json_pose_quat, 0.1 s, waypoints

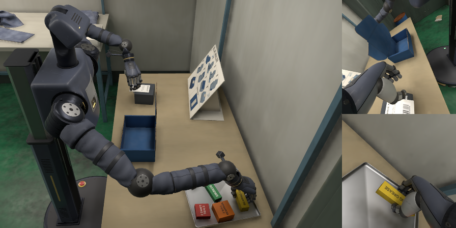R 729 -302 804, 0 0 -100, 99 13 0, 27, tips 16 23 124, 21 65 125, 4 65 125, -12 64 122, -28 63 109. L 258 351 916, 0 0 -100, -34 94 0, 34, tips 15 -23 124, 21 -72 125, 4 -71 125, -12 -72 122, -28 -74 109. Base. Camera 343 -963 1780, 9 77 -63, 100 -8 4
{"right": {"position": [0.729, -0.302, 0.804], "rotation": [0.000, 0.658, 0.753, 0.000], "gripper": 0.027, "thumb": [0.016, 0.023, 0.124], "index": [0.021, 0.065, 0.125], "middle": [0.004, 0.065, 0.125], "ring": [-0.012, 0.064, 0.122], "little": [-0.028, 0.063, 0.109]}, "left": {"position": [0.258, 0.351, 0.916], "rotation": [0.001, 0.174, -0.985, 0.001], "gripper": 0.034, "thumb": [0.015, -0.023, 0.124], "index": [0.021, -0.072, 0.125], "middle": [0.004, -0.071, 0.125], "ring": [-0.012, -0.072, 0.122], "little": [-0.028, -0.074, 0.109]}, "base": [0.000, 0.000, 0.000]}

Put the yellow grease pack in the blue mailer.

{"right": {"rotation": [0.002, 0.660, 0.751, -0.001], "gripper": 0.011, "thumb": [0.018, 0.054, 0.113], "index": [0.020, 0.050, 0.120], "middle": [0.005, 0.056, 0.122], "ring": [-0.012, 0.061, 0.121], "little": [-0.028, 0.062, 0.109]}, "left": {"position": [0.257, 0.351, 0.916], "gripper": 0.033, "thumb": [0.015, -0.022, 0.124], "index": [0.021, -0.071, 0.125], "middle": [0.004, -0.070, 0.124], "ring": [-0.012, -0.072, 0.121], "little": [-0.028, -0.073, 0.109]}}
